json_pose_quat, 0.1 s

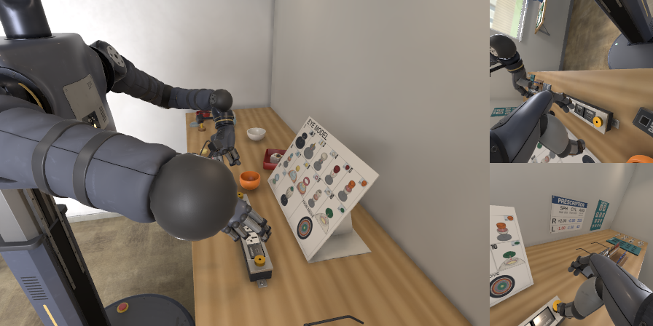R 461 -113 169, 48 14 -86, 60 -77 21, 63, tips 15 8 125, 24 85 126, 6 86 125, -10 40 66, -22 39 60. L 423 178 159, 44 -7 -90, 42 90 13, 63, tips 15 -8 124, 24 -86 125, 7 -86 125, -10 -40 66, -22 -39 59. Base. Camera 415 -594 610, 5 87 -49, 100 -6 -1
{"right": {"position": [0.461, -0.113, 0.169], "rotation": [0.020, 0.904, 0.337, 0.261], "gripper": 0.063, "thumb": [0.015, 0.008, 0.125], "index": [0.024, 0.085, 0.126], "middle": [0.006, 0.086, 0.125], "ring": [-0.010, 0.040, 0.066], "little": [-0.022, 0.039, 0.060]}, "left": {"position": [0.423, 0.178, 0.159], "rotation": [0.228, 0.228, 0.946, 0.016], "gripper": 0.063, "thumb": [0.015, -0.008, 0.124], "index": [0.024, -0.086, 0.125], "middle": [0.007, -0.086, 0.125], "ring": [-0.010, -0.040, 0.066], "little": [-0.022, -0.039, 0.059]}, "base": [0.000, 0.000, 0.000]}

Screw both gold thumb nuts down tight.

{"right": {"position": [0.461, -0.113, 0.171], "rotation": [0.022, 0.899, 0.341, 0.273], "index": [0.024, 0.086, 0.126], "little": [-0.021, 0.039, 0.059]}, "left": {"position": [0.420, 0.178, 0.168], "rotation": [0.265, 0.191, 0.945, 0.019], "thumb": [0.015, -0.009, 0.124], "little": [-0.021, -0.039, 0.059]}}
